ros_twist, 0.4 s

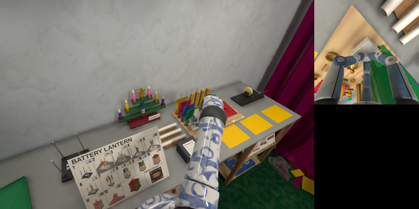R 556 -453 71, 26 1 -96, 93 25 26, 14, tips 0 -16 146, 13 7 146, -12 7 146. Base. Camera 16 113 858, 68 -34 -65, -45 -89 0

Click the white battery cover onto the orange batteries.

twist: {linear: {x: 0.001, y: -0.001, z: 0.275}, angular: {x: 0.00, y: 0.00, z: 0.00}}
gripper: {position: 0.000}
thumb: {thumb_x: 0.000, thumb_y: 0.010, thumb_z: -0.006}
index: {index_x: -0.011, index_y: -0.007, index_z: -0.009}
middle: {middle_x: 0.009, middle_y: -0.008, middle_z: -0.008}
cmd_vel: {linear: {x: 0.000, y: 0.000}, angular: {z: 0.000}}
